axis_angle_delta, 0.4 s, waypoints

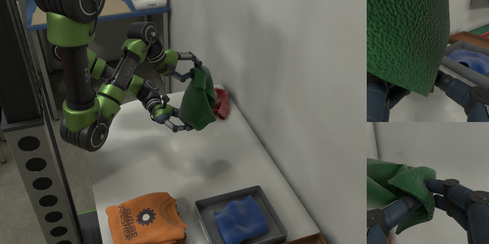R 450 -32 409, 91 2 -42, 41 13 90, 0, tips 0 -7 141, 12 6 143, -12 10 145. L 422 -56 181, 71 -69 -16, -70 -71 -4, 0, tips 0 5 141, 12 -7 143, -12 -7 144. Base. Camera 61 -1103 1152, 23 72 -65, 95 -30 0

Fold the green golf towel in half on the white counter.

right position: -0.1 -2.3 -0.8; rotation: 0.53 -0.06 0.84 4.7; thumb: 0.0 2.1 -1.3; index: 0.0 -1.6 -0.8; middle: 0.0 -2.1 -1.0
left position: 0.3 5.0 1.0; rotation: 0.97 -0.23 0.06 9.6; gripper: 0.0; thumb: 0.0 -2.0 -1.2; index: 0.0 1.7 -0.8; middle: 0.0 1.7 -0.9
